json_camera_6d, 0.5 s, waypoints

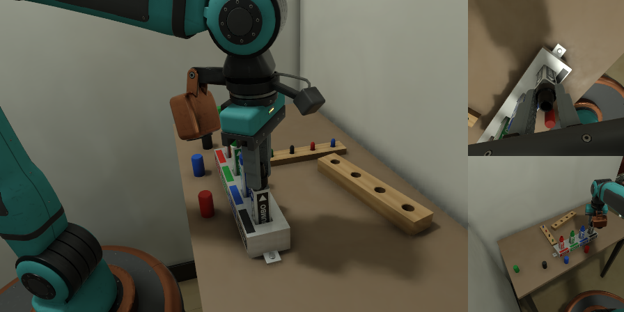R 37 28 499, 9 86 49, -47 47 -74, 26. Camera 402, -9 -87 -49
{"arm": {"position": [0.037, 0.028, 0.499], "rotation": [0.878, 0.166, -0.450, -0.471, 0.475, -0.744], "gripper": 0.026}}

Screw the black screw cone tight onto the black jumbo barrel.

{"arm": {"position": [0.038, 0.029, 0.500], "rotation": [-0.026, 0.497, -0.867, -0.995, 0.071, 0.070], "gripper": 0.022}}
